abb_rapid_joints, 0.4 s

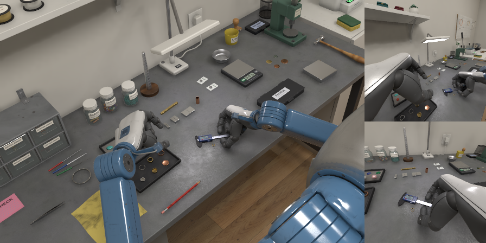R joints 9 23 -32 120 -2 -76 82, 668 -107 -2, 27 43 -86, 84 -54 0, 14, tips 25 42 154, 25 91 156, 9 62 105, -14 57 94, -31 56 85. L joints 17 38 -14 118 72 -55 12, 675 139 197, 6 -66 -75, -86 35 -38, 24, tips 21 -34 176, 22 -98 178, 9 -62 106, -14 -57 94, -31 -55 85. Torso joints 450. Camera -69 600 1102, 57 -42 -70, -65 -76 -7
T_ROB_R: MoveAbsJ [9.0,23.4,-31.6,120.2,-2.2,-76.4,82.3], vmax, fine, tool0;
T_ROB_R: g_MoveTo 13.6;
T_ROB_R: Set_thumb [24.6,41.7,154.1];
T_ROB_R: Set_index [24.6,91.0,156.0];
T_ROB_R: Set_middle [8.8,62.1,105.4];
T_ROB_R: Set_ring [-13.9,57.0,93.6];
T_ROB_R: Set_little [-30.5,55.6,84.5];
T_ROB_L: MoveAbsJ [17.0,38.0,-13.6,117.5,72.1,-54.6,11.9], vmax, fine, tool0;
T_ROB_L: g_MoveTo 24.4;
T_ROB_L: Set_thumb [21.3,-34.2,176.4];
T_ROB_L: Set_index [21.7,-98.1,178.0];
T_ROB_L: Set_middle [9.3,-61.7,105.7];
T_ROB_L: Set_ring [-14.0,-57.2,93.6];
T_ROB_L: Set_little [-30.5,-55.2,84.8];
Set_torso [449.6];

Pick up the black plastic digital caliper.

T_ROB_R: MoveAbsJ [9.0,23.5,-31.6,120.2,-2.1,-76.4,82.3], vmax, fine, tool0;
T_ROB_R: g_MoveTo 6.5;
T_ROB_R: Set_thumb [24.5,46.0,154.2];
T_ROB_R: Set_index [24.8,86.8,156.4];
T_ROB_R: Set_middle [8.7,62.2,105.8];
T_ROB_R: Set_ring [-14.2,56.9,93.6];
T_ROB_R: Set_little [-30.1,55.9,84.6];
T_ROB_L: g_MoveTo 24.6;
T_ROB_L: Set_thumb [21.4,-34.0,176.4];
T_ROB_L: Set_index [21.5,-98.4,178.0];
T_ROB_L: Set_middle [9.2,-61.6,105.7];
T_ROB_L: Set_ring [-14.0,-57.3,94.0];
T_ROB_L: Set_little [-30.3,-55.5,84.9];
